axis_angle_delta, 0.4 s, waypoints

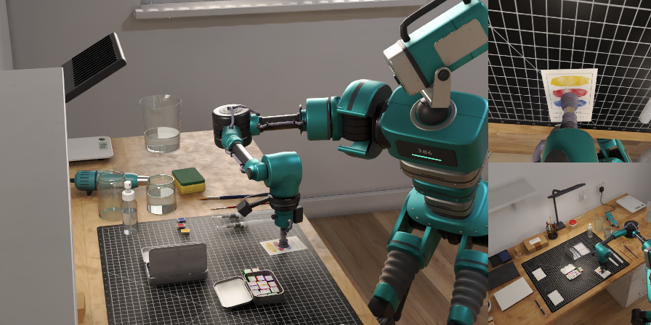R 401 -213 3, 0 1 -100, -44 -90 -1, 40. Camera 1736 526 823, -78 -49 -38, -53 85 0

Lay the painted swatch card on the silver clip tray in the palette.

position: 0.0 0.0 -0.3; rotation: 0.11 -0.98 0.16 0.1; gripper: 0.0
